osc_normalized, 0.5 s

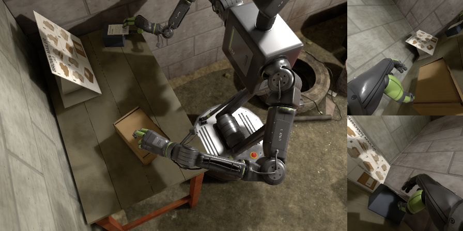R 447 -560 881, 79 -47 -39, 37 -14 92, 34, tips 15 22 124, 24 71 125, 6 71 125, -10 41 66, -22 39 60. L 572 162 970, 34 -41 -84, -54 65 -54, 70, tips 15 -4 124, 24 -89 126, 6 -89 125, -10 -40 66, -22 -39 60. Base. Camera 614 639 1995, -16 -46 -87, -93 37 -2

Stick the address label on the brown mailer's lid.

[0.022, -0.011, 0.002, 0.000, 0.000, 0.000, 0.48, -0.001, 0.033, 0.000, 0.000, -0.022, 0.000, 0.000, -0.022, 0.003, 0.000, 0.000, 0.000, 0.000, 0.000, 0.000, 0.000, 0.000, 0.000, 0.000, 0.000, 0.000, -0.46, 0.000, 0.000, 0.000, 0.000, 0.000, 0.000, 0.000, 0.000, 0.000, 0.000, 0.000, 0.000, 0.000, 0.000, 0.000, 0.000, 0.000, 0.000]
